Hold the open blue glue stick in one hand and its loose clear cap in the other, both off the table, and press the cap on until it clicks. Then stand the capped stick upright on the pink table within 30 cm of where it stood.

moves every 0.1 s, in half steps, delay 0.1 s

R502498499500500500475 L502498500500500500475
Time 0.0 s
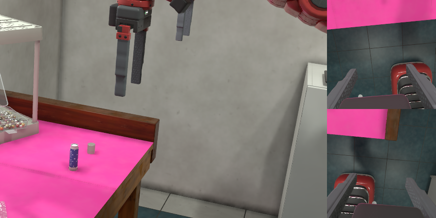C519 R520572618500600500525500597080e568510611 L492572483500600500525500597080e538510466

R496504499501500504500 L497502505501500502500
R488510497500498508500 L490508516504502509500
R473526494502496517500 L476522533507506516500
R458542488502492525500e505528497 L463538553511510525500e509558514
R447558481503490531500 L456554574514512530500
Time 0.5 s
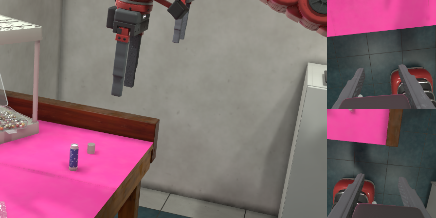C519 R516575617493600501523501597055e569513611 L488575487494600503527499596055e538512467

R443566479504490536500 L452562590517510535500
R451556474502492533500 L462550586513512532500
R465538482502494525500 L477534562511508525500
R476524488502496517500 L485520538508504518500e513600550
R481518492501498515500e503560486 L487518528507502514500e511600558
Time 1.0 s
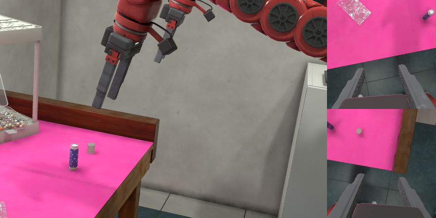C519 R505588613472596502516503599055e574524609 L479586504473596513535497593055e542526473

R484518488501498513500e502568484 L490526526506502510500e509584560
R484520490501498513500e501570480 L492528527504502509500e509562551
R483518494501496513500e497558477 L491520529504502511500e509544541
R476518486503496515500e493572461 L488520536505504513500e514544546
R473528483502496517500e490584446 L485526548507506516500e516552553
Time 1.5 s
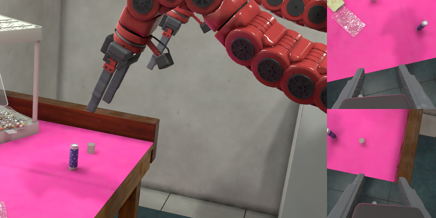C519 R500593611463593502513503599055e575537605 L476591511465592518538496593055e545543484

R470534481502496519500e492584439 L481528555508506520500e519556560
R466540480503494523500e496578439 L479530565509506523500e526564566
R457544474504492528500e499582434 L476534579512508527500e528576574
R450546468505492532500e500588430 L475542591513510532500e531588577
R448552465504492534500e500592430 L475542597514510536500e536594568
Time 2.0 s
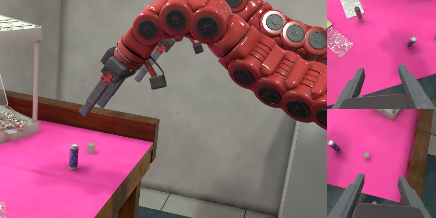C519 R491602606447585501508504600055e574555592 L471599526452583528544495590055e549557498

R453554464504492534500e504592439 L480542596513510534500e539588554
R460554462505492530500e508590448 L489542592511508531500e537570545
R463550467506494528500e511580461 L494542587512508529500
R471550467505496524500 L498540580511506525500
R474540471503496521500 L499532567510506521500
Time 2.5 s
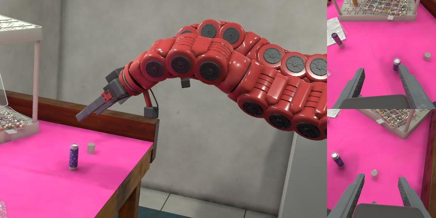C519 R481615598429571499501502600055e574575579 L467610548437567540552498585055e557574510

R479532477502496519500 L500526553509504516500
R484526480503498515500 L501520539507504514500
R491514488502498511500 L502512527
R494504492 L503506515503500507500
L501500506
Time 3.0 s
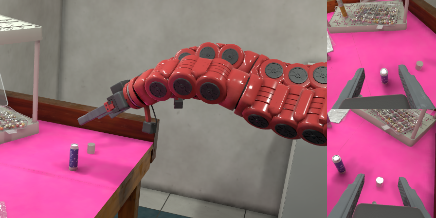C519 R477622594422562499498500600055e577583576 L467615558432558544555500584055e561581513

L501498502501500502500
hold
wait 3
R502496499 L502496499
R502494499 L502494499
L502494499
